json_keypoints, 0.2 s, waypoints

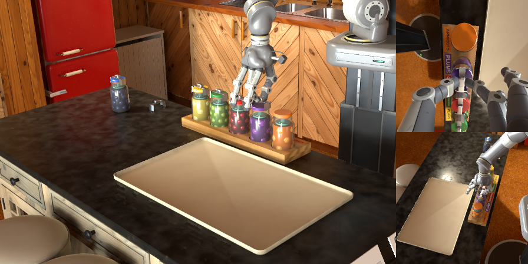R 386 -218 185, 0 0 -100, 97 -23 0, 9, tips 0 -18 175, 30 95 176, 0 15 177, -30 94 176. Base. Camera 1980 683 816, -75 -55 -38, -57 82 -5
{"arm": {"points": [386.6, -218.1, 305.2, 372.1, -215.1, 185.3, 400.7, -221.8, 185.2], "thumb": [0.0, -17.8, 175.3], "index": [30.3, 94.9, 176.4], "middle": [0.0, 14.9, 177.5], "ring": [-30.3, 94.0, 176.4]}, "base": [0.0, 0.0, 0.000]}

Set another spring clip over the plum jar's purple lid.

{"arm": {"points": [386.6, -218.1, 297.1, 376.7, -216.2, 177.2, 396.2, -220.7, 177.1], "thumb": [0.0, -14.8, 174.3], "index": [30.3, 96.9, 175.4], "middle": [0.0, 9.9, 175.5], "ring": [-30.3, 97.0, 175.4]}, "base": [0.1, 0.0, 0.000]}
